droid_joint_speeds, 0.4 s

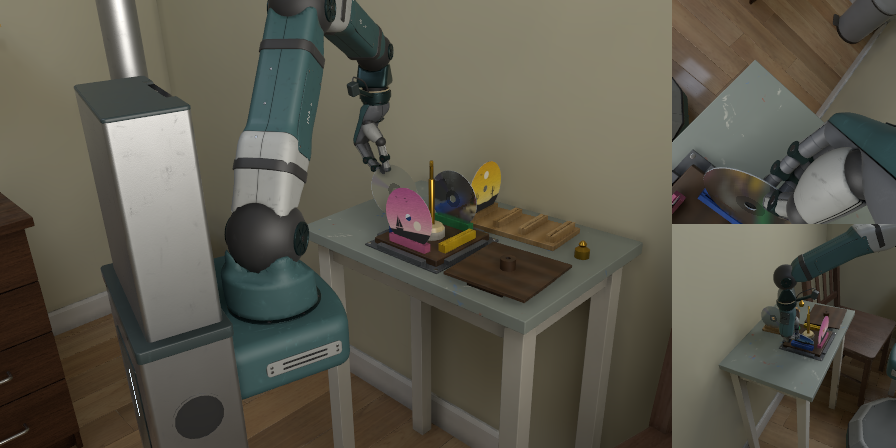R joints -42 26 89 64 -59, 440 316 136, 13 -58 -80, -15 79 -60, 0, tips 15 39 123, 24 53 125, 6 53 124. Torso joints 475. Base. Camera -214 -798 565, 40 83 -39, 89 -46 -6

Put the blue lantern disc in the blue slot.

[0.00, 0.02, 0.03, -0.04, -0.02, 1.00, 0.000, 0.000, 0.000, 0.000, 0.000, 0.000, 0.000, 0.000, 0.000, 0.000, 0.000, 0.000, 0.000]
